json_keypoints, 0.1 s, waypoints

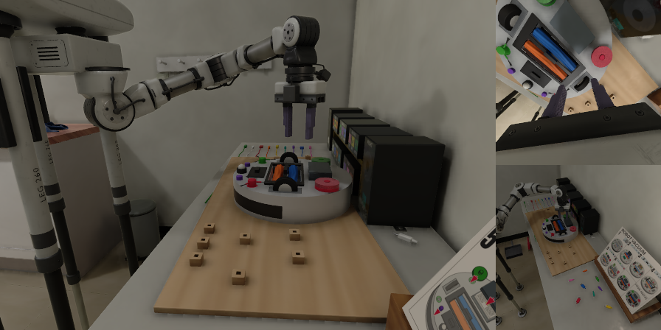R 741 -12 215, 1 0 -100, 84 -54 1, 47. Base. Camera 720 -696 339, -15 95 -29, 99 15 -2
{"arm": {"points": [739.9, -12.2, 334.8, 712.7, 6.3, 214.7, 769.1, -30.1, 215.0]}, "base": [0.0, 0.0, 0.000]}

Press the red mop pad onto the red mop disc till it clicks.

{"arm": {"points": [705.8, -0.4, 339.1, 666.1, 25.3, 219.1, 745.7, -25.5, 219.0]}}
